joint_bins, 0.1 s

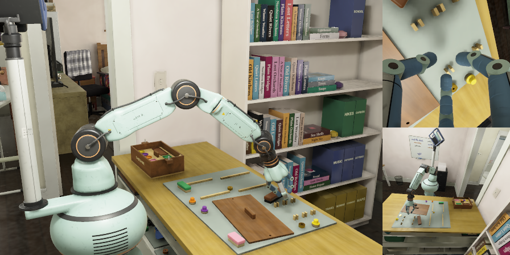R joints 108 61 71 20 27 25, -227 -705 894, -6 -42 -91, -84 -47 27, 31, tips 0 -23 147, 20 12 147, -20 12 146. Torso joints 304. Base. Camera -1361 248 1586, 87 -41 -28, -43 -90 -1

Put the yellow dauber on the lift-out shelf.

134 137 111 128 135 131 55 128 128 128 128 128 128 128 128 128 128 128 128 128
